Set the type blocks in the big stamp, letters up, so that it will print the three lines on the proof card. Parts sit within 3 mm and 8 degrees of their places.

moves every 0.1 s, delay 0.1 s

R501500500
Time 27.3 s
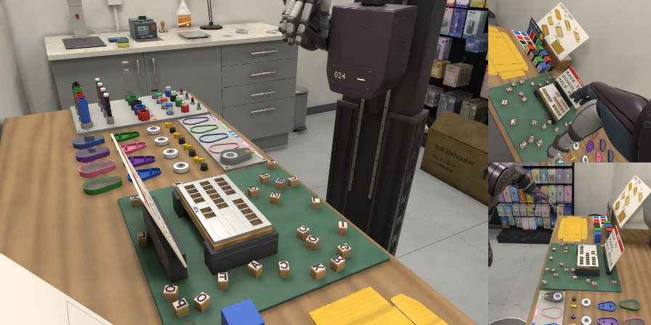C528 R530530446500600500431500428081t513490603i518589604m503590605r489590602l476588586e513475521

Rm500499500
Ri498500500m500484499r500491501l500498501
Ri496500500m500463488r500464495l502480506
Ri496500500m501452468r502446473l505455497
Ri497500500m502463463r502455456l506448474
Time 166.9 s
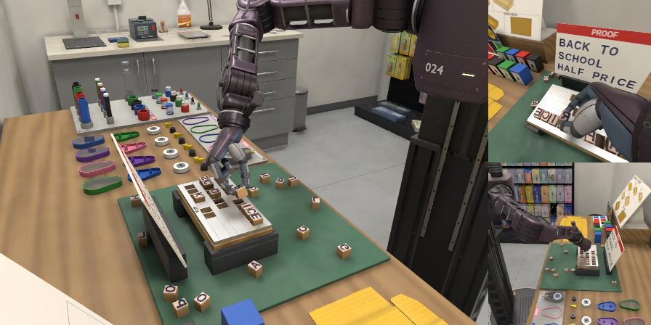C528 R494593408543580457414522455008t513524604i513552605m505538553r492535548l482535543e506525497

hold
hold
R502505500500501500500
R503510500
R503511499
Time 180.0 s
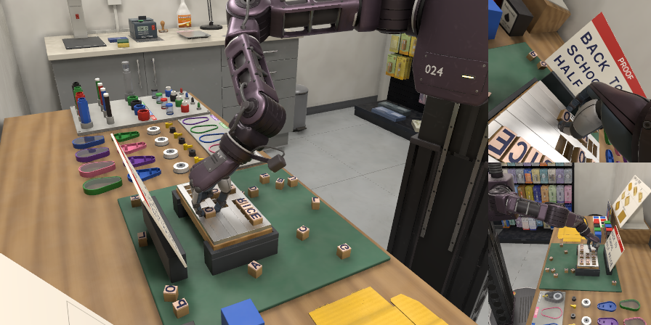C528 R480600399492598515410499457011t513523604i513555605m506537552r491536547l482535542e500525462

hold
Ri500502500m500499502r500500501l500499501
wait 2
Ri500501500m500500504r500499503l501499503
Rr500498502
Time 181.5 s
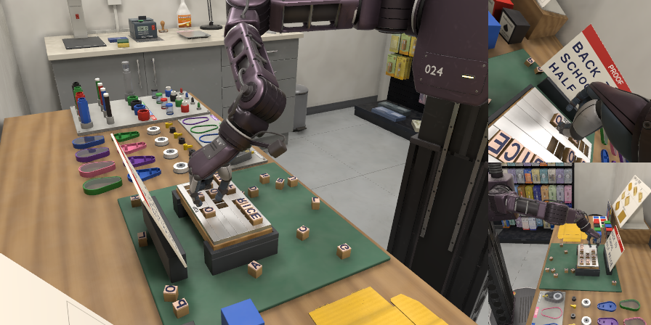C528 R481592397494599515410501457014t513521604i513558605m506536559r492535553l482534547e500521463

R502500459499500496500r500500502l500500501e505501464
R500506451m500500502l500500501e508507455
R499509447499499500500e512510451
R498511448500498500500r500499501l501500501e516514451
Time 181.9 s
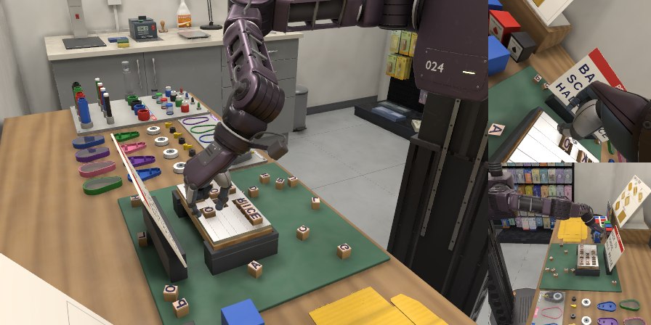C528 R482592380500599514410506457014t513521604i513558605m506536562r492534555l481534548e503522445

R496510448499496500500e519515452
R496514450499495501500e524518453
R494515458500495502500
R492515468500495503500l500499501
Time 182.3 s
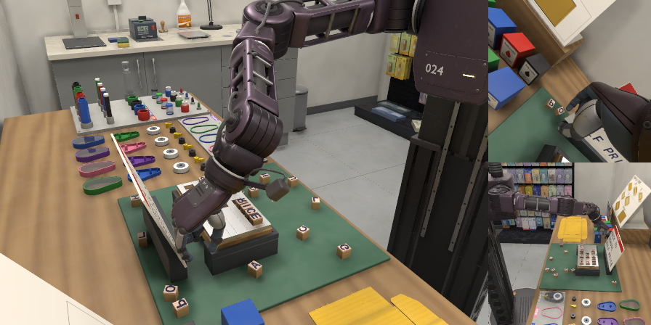C528 R480596362500599514412507453014t513521604i513558605m506536562r492534556l482534549e509527431

R490518484500496505500
R488518497500496506500
R488517505500497505500
R491515506500498504500
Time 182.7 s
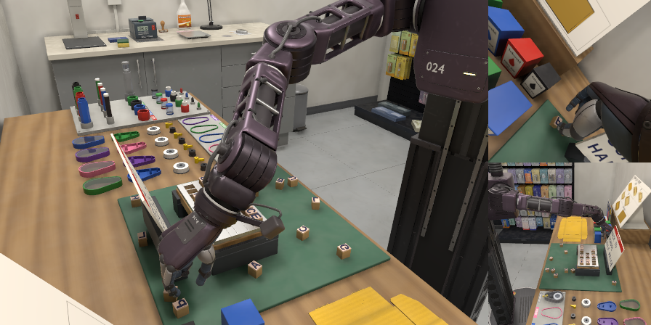C528 R475603354494599514415502448014t513521604i513558605m506536562r492533556l482533550e517535421

R496511505
R499507502
R501503501
hold
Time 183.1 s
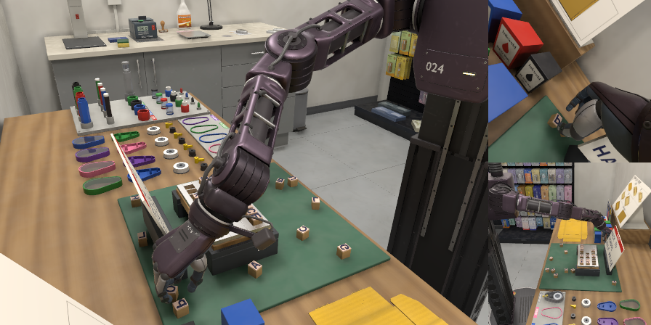C528 R473608356491599514415500447014t513521604i513558605m506536562r492533556l482533550e517538421

hold
hold
hold
R501504500
R500509501500499501500
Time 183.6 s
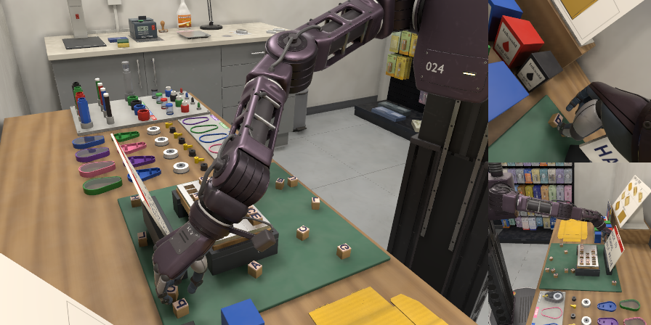C528 R472608356491599514415500447014t513521604i513558605m506536562r492533556l482533550e518538421

R500512502
R500512503
R500510502
R501507501
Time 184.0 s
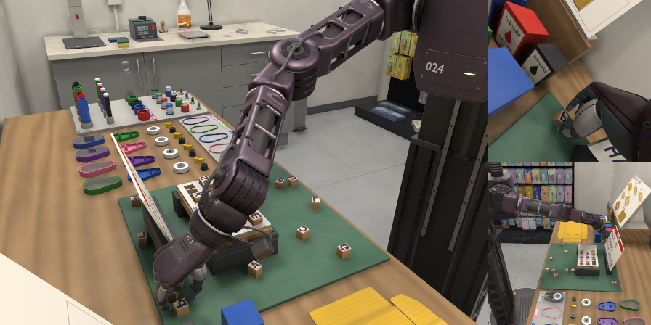C528 R472613357490598514416499446014t513521604i513558605m506536562r492533556l482533550e519541420

hold
hold
R501499500
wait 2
Rt500503501i500495500
hold
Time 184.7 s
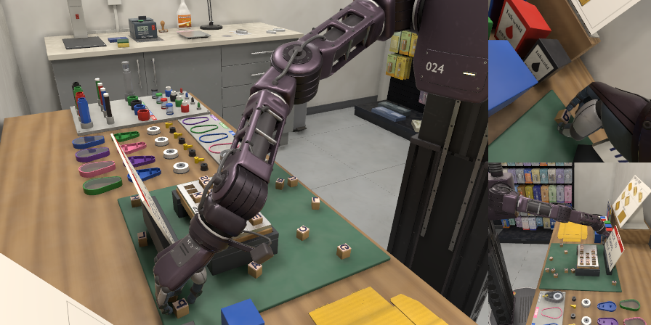C528 R472614357490599514416499446013t513521604i513558605m506536562r492533556l482533550e520542420

Rt500504500i500495500
Rt500505500i501494500
Rt500502500i500499500
Rt500506499i501494498m500501499r500500499
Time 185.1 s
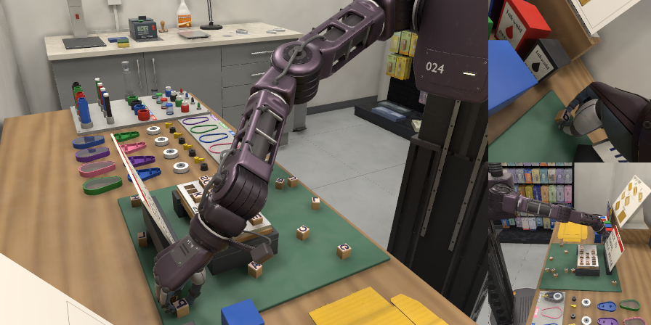C528 R472614357490598514416499446009t513524605i513554606m506536563r492533556l482533550e520542420

Rt501511497i502489496m500500498r500500498l500500498
Rt501514495i502486495m500500497r500500497l501500498
hold
Rt501514496i501486496m500500497r500500498l501501498
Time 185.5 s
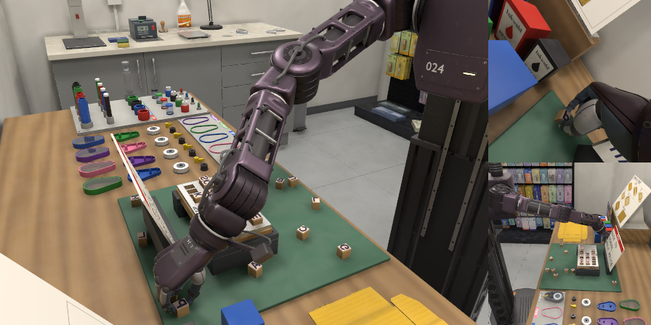C528 R472614357490598514416499446007t513525604i513552605m506536560r492533553l482533548e520542420

Rm500500497r500500498
Rr500500498l500500498
R502495499m500500497r500500498l500500498
R502487498
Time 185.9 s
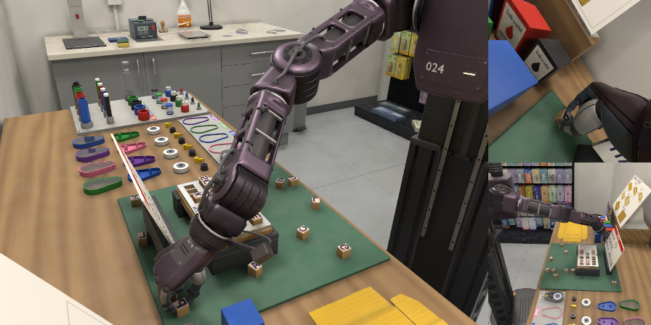C528 R472614357490598514416499446007t513525605i513552606m506536557r492533551l482533546e520542420

R507479498501497499500m500500497r500500498l500500498
R515474501502492499500
R526471503504485498500e478469520
R537469507506478498500i502486495m500501499r500501498l500501499
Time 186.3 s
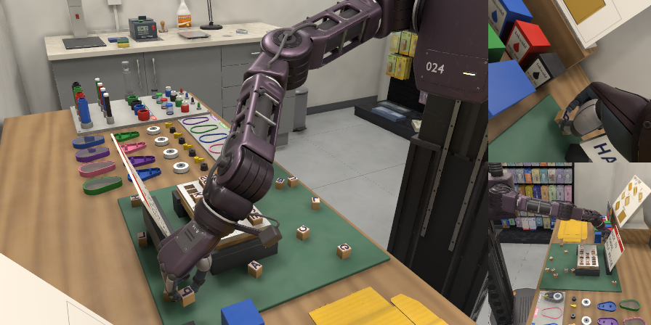C528 R477604356490598516422502438007t513525605i513552606m506536554r492533549l482533544e513533426

R546468510508473498500
R550467511508470498500
R548469511508471498500
R542474510507474499500
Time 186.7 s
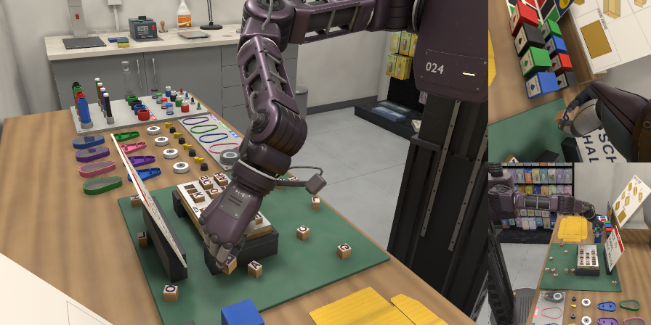C528 R495592361485597521451511414008t513525605i513552606m506537553r492534548l482534543e507521434

R535479509506478500500m500501499r499501499l500501499
R528485511505480500500e497481508
R521489514503482500500
R515493517502483500500
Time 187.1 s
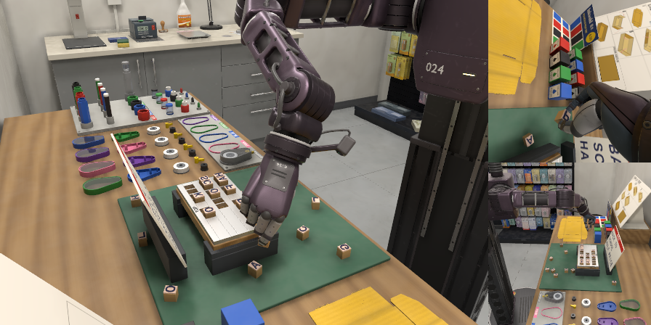C528 R506585365478595521477516404008t513525605i513552606m506538553r491535547l482535543e505514439

R511497521501483499500
R506501526500483499500
R502505533499481499500
R499509542498478499500
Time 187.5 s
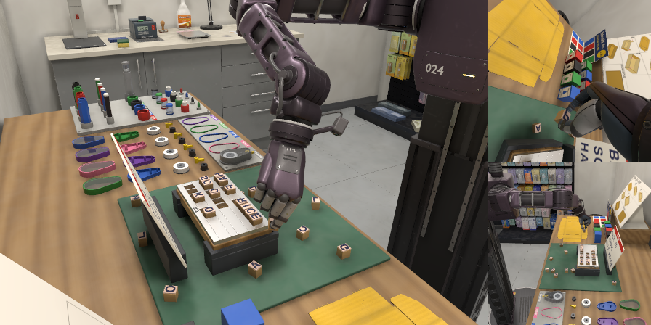C528 R508585373474595516498516401008t513525605i513552606m506538553r491535547l482535543e503513446

R497513551498474498500e493499556
R495515557498471497500e497501560
R495514558498470497500e502508562
R494514557498470497500e506515561
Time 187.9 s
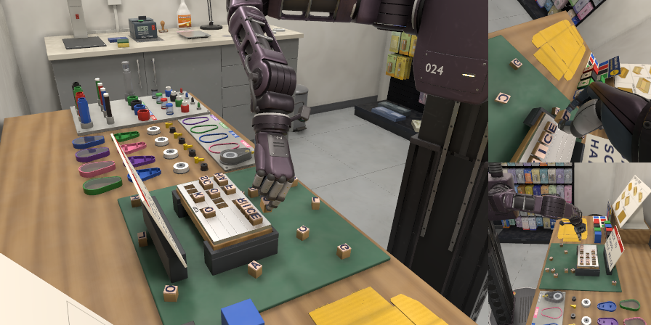C528 R506591396473596502538513409008t513525605i513552606m506538553r491535547l482535543e500514474

R494515557499470497500e511523560
R493514558499470497500
R494516559499469496500
R494514558499468496500
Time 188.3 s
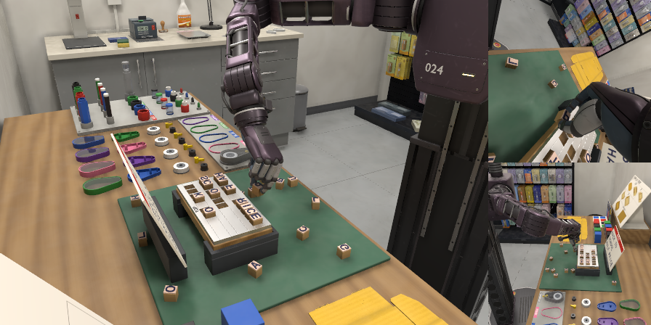C528 R504597419479597490572508431008t513525605i513552606m506538553r491535547l482535543e506522495

R494514558500468496500
R493514558500468497500
R493515557501468497500
R493515558501468497500e504502507
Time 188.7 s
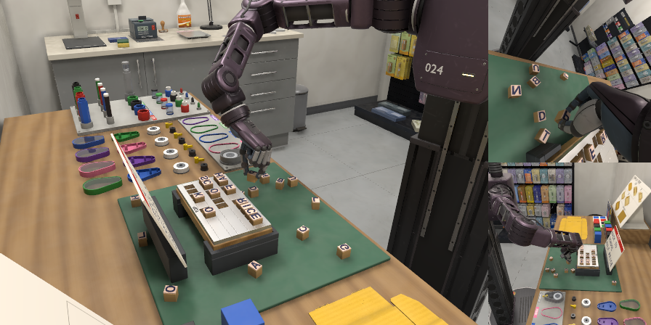C528 R502603442490598482595504468008t513525605i513552606m506538553r491535547l482535543e510526505

R493515554502470497500e501500502
R494515545502475497500e499501498
R495516533502481498500
R497516520502488499500
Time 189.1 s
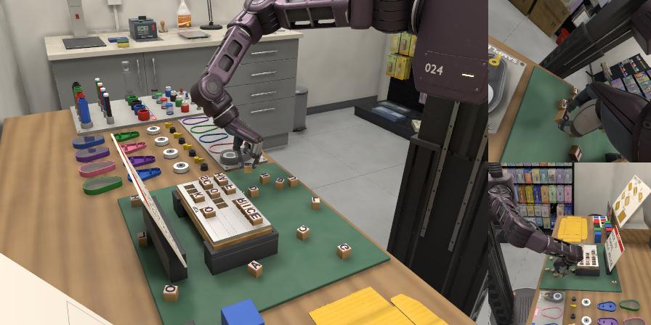C528 R500609461500598481600500502008t513525605i513552606m506538553r491535547l482535543e511526505

R499515509502494500500
R500511503
R500506500
hold
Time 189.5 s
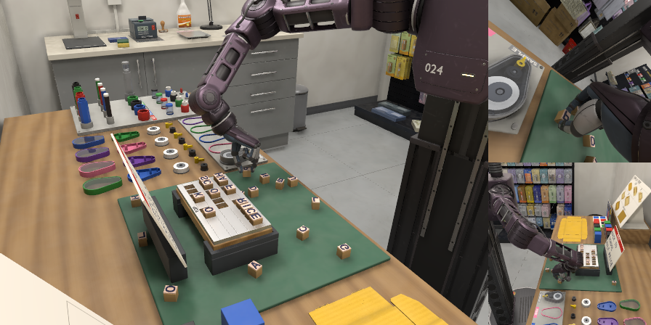C528 R499614464502598482600500507008t513525605i513552606m506538553r491535547l482535543e510528503

R501500499
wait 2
Rt502512497i502489497r500501500
Rt501504499i501496499
Rt500499500i500501500r500499500
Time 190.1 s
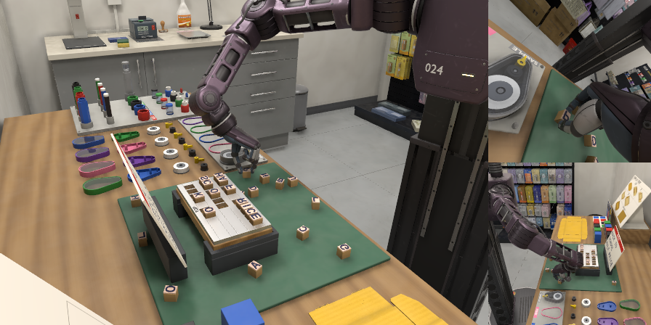C528 R499614464502598482600500507008t513524605i513552606m506538553r491536547l482535543e510528503

Rt500497500i500503500r500499500
Rt500495500i500504500
Rt500495500i500506500m500500503r500500503l500499501
Rt500498500i500504500m500498506r500499503l500498504
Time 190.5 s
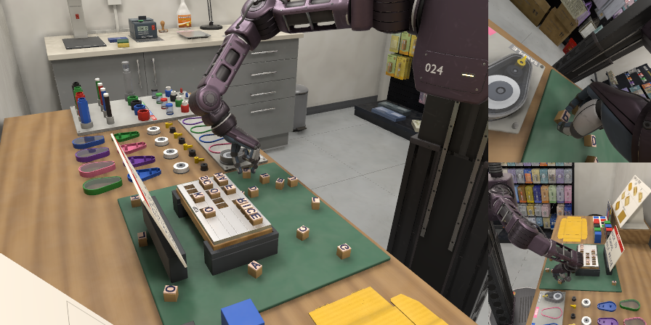C528 R499614464501598483600500507015t513520605i513557606m506538553r491535547l482535543e510528503

Rm499499506r500499506l500499503
Rm499500505l501499505
Rm500500504
Rm500500502r500500502l501499503
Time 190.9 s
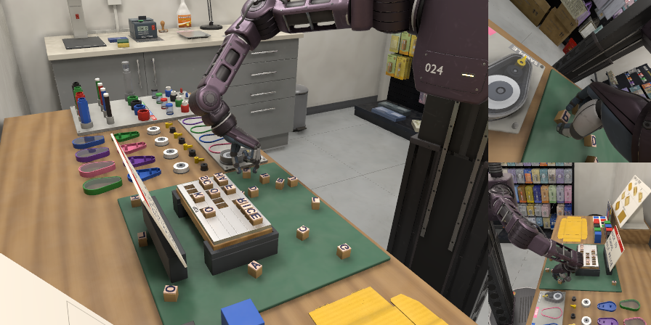C528 R499614464501598483600500507016t513520605i513559606m505537560r491533553l482533548e510528503

Rm500500502r500500502
Rl500500501
Rl500500501
R501496500m500500501
R501489500
R501484499500503500500
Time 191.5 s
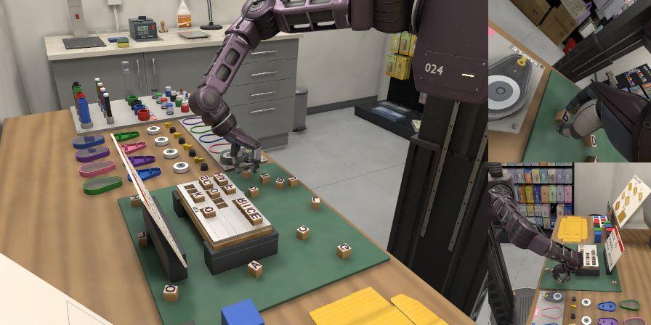C528 R499613464502598483600500507016t513520605i513559606m505537562r491533555l482533550e510528504

R501484499501509500500
R501489500501517500500
R502493499501524500500
R502496499501529500500
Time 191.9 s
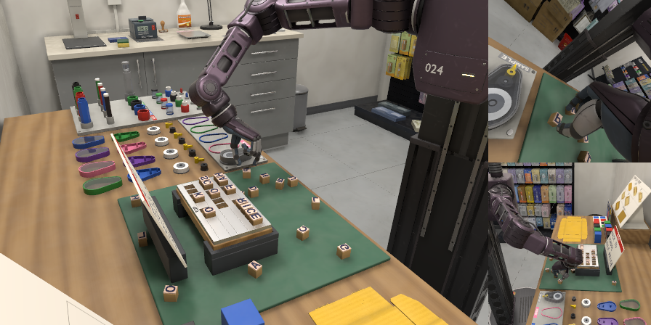C528 R499608464499599483600500491016t513520605i513559606m505537562r491533555l482533550e513526509

R502498499502532500500
R501498499502533499500
R501498499502534499500
R501499499501533499500
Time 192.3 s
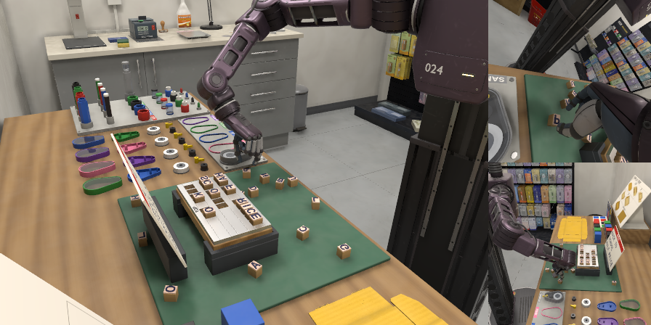C528 R499607464493599488586500449016t513520605i513559606m505537562r491533555l482533550e519524517

R501499499501533499500
R501498499501533499500
R501498499501533499500
R501499499501533499500
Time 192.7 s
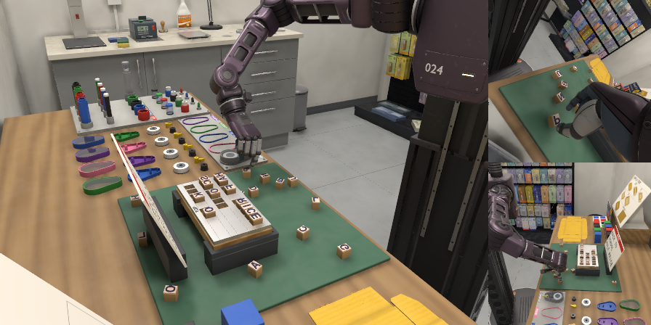C528 R499607464490599494555500416016t513520605i513559606m505537562r491533555l482533550e525523523

R501499498501533498500
R501499498501533498500
R501499499501533498500
R501499499500532499500
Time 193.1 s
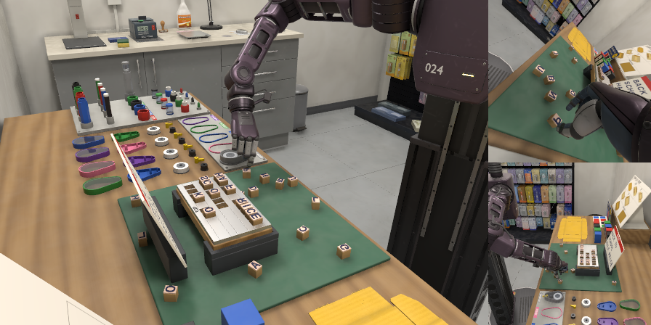C528 R499607464491600500512501401016t513520605i513559606m505537562r491533555l482533550e530520527

R501498499500528499500e508497506
R501498498499526498500
R501499498500524498500
R501499498500525499500
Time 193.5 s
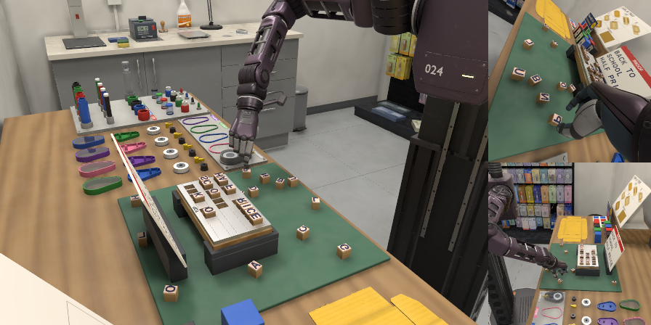C528 R499606464494600502474500404016t513520605i513559606m505537562r491533555l482533550e532519529

R500499498500525499500
R500499499499529499500
R499499499499532499500
R499498499498534500500e496502497
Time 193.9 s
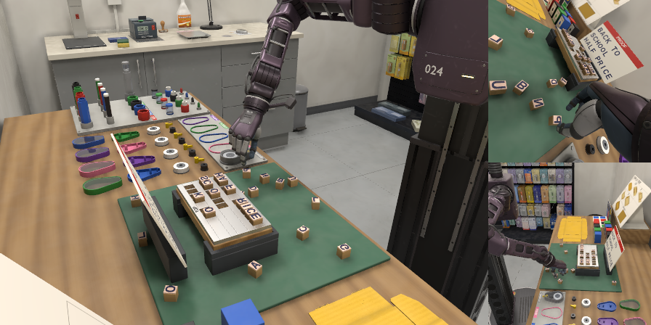C528 R500606464497600503441501419016t513520605i513559606m505537562r491533555l482533550e535522531

R499498499498534500500
R499499499498533499500e484498490
R499499499499533499500
R500500499499532499500
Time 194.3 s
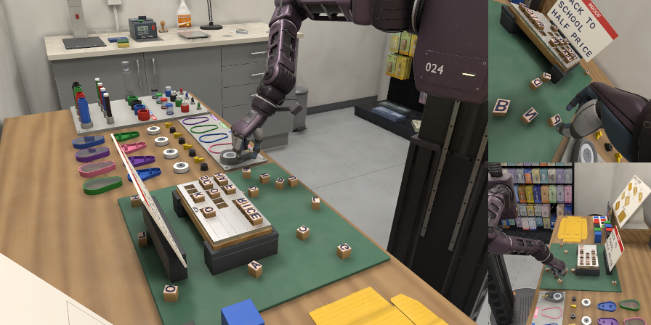C528 R499605464499600502411500454016t513520605i513559606m505537562r491533555l482533550e530522527

R500500498499528500500
R501502499499521500500
R501503499499515500500
R501504500500508500500
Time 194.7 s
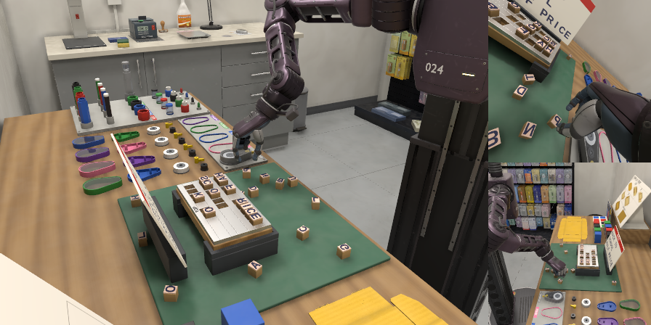C528 R499606464500600500401500487016t513520605i513559606m505537562r491533555l482533550e524524522

R501505500500504500500
hold
hold
R500500499
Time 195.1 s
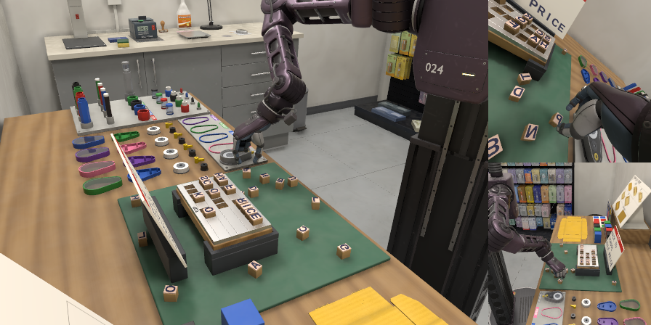C528 R499607464500600500400500493016t513520605i513559606m505537562r491533555l482533550e523524521

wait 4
R500504499
R499510499
R499513499
R500513499
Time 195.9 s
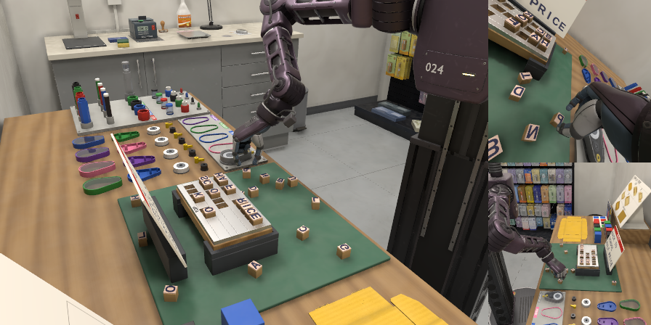C528 R499610464500600500400500493016t513520605i513559606m505537562r491533555l482533550e521525519

R501511499
R501508500
hold
hold
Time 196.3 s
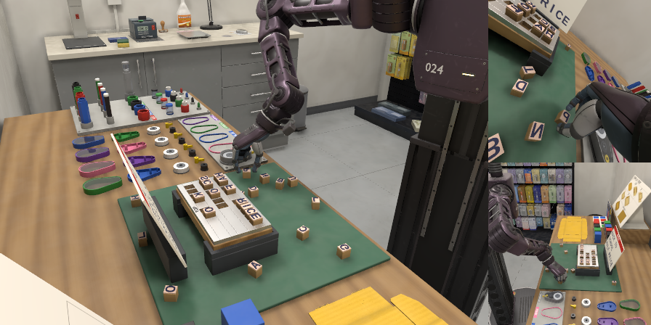C528 R499614464500600500400500493016t513520605i513559606m505537562r491533555l482533550e520527517

hold
Rt500506500i500493500
hold
Ri500493500
Rt500505500i501492500
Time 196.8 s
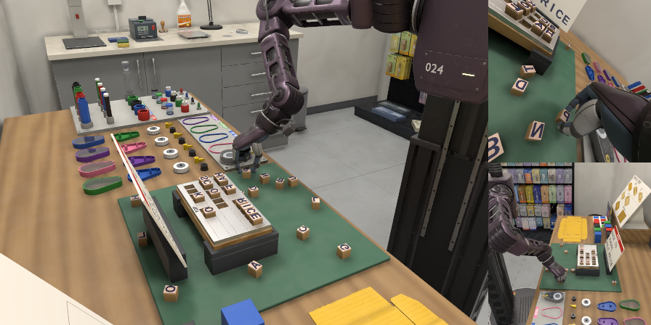C528 R499614464500600500400500493010t513524605i513554606m505537562r491533555l482533550e520527517

Rt500505499i501493498
Rt501510497i502489496m500500498r500501498l500501498
R501500499t501515495i502485494m500500497r500500497l501500498
Ri502486495
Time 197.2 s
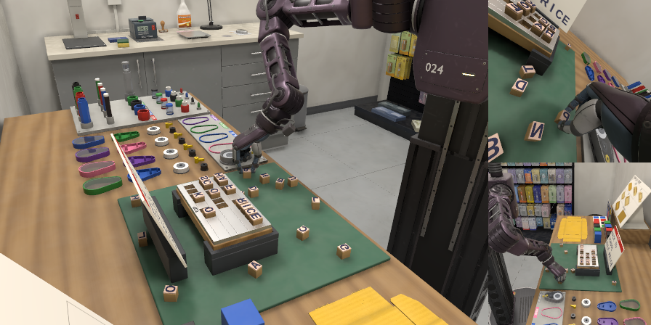C528 R499614464500600500400500493008t513524605i514552606m505537561r491534554l482533549e520527517

Rt501516495i502485495m500500497r500500498l501500498
Rr500500498
Rm500500497r500500498l500500498
hold
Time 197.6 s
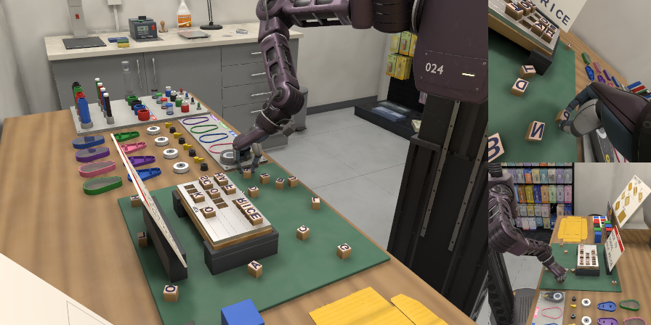C528 R499614464500600500400500493007t513525605i513552606m505537558r492534551l483533547e520527517

R500495499m500500497r500500498l500500498
R500488499
R500481494499499499500
R499477485498497498500m500500498r500501498l500501499
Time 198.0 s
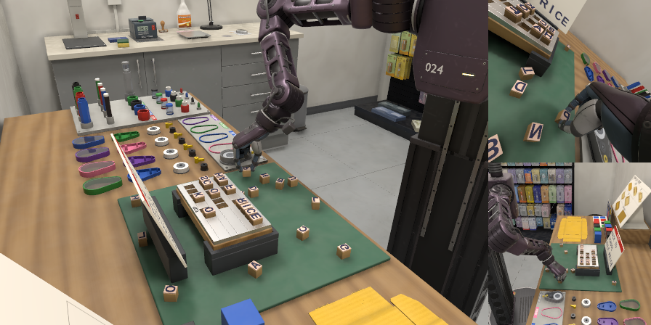C528 R499611464500600500400500493007t513525605i513552606m505537555r492533549l482533545e521525519

R497476472497494496500
R495476459495491494500
R494477450494489493500
R493477446493488492500m500501499r500501499l500501499
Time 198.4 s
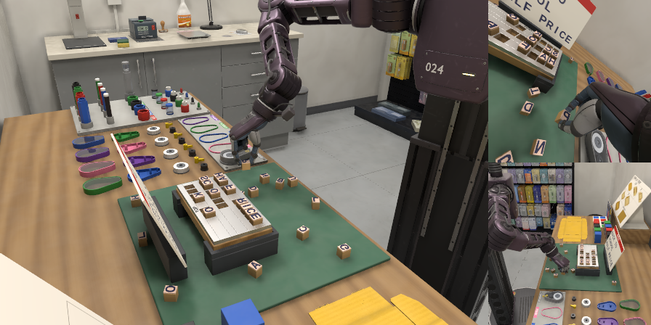C528 R497602451507600495402506483007t513525605i513552606m505537553r492534548l482534544e518524516

R492478444494488491500
R492480443494488491500
R493485445494489491500
R494491448495490491500
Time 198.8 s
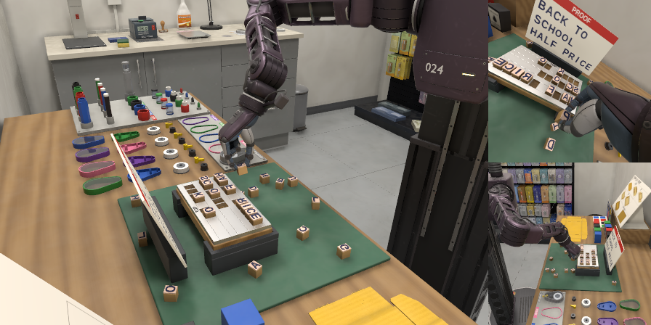C528 R494593429520597489407515466008t513525605i513552606m505538553r492535547l482535543e510523504

R495496457496492493500
R497499468497494495500
R498501480498496497500
R500503490
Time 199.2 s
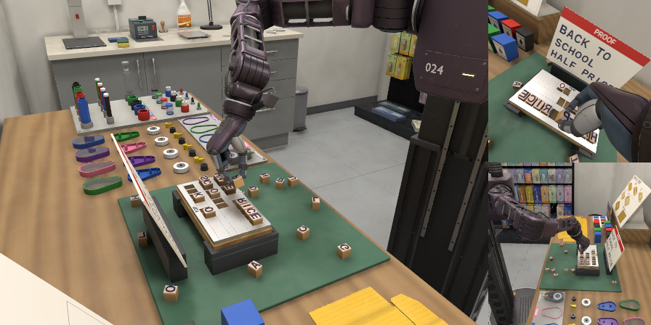C528 R492592413530594487413522456008t513525605i513552606m505538553r492535547l482535543e505523493

R501503496
hold
hold
hold
